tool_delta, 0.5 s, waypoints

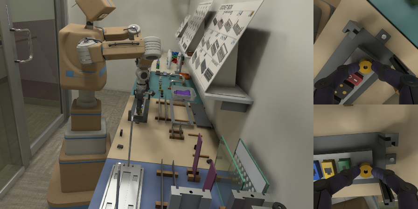R -40 574 1174, 0 100 0, -13 0 -99, 16, tips 0 -16 145, 0 16 145. L -34 575 1458, 0 100 0, 76 0 65, 16, tips 0 16 146, 0 -16 146. Base. Camera 627, 5 40 91, 99 -12 0

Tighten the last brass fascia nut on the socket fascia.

R499499499500500620485t500521490i500470483 L500500499500501600486t500479490i500532483 B500500500
